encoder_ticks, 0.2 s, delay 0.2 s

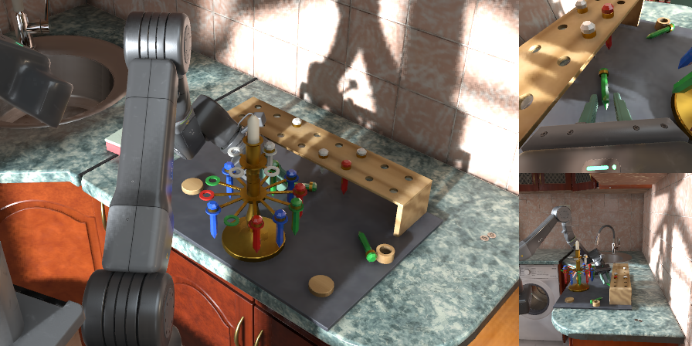R joints -18 59 83 -58 62 136, 647 -19 29, 16 -73 -66, -98 -21 1, 29. Torso joints 496. Base. Camera -538 -454 996, 74 30 -60, 38 -92 0
1842,2720,2994,1389,2749,3594,29,496,0,0,2048

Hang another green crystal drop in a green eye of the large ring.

1843,2722,2995,1387,2747,3597,0,496,0,0,2048
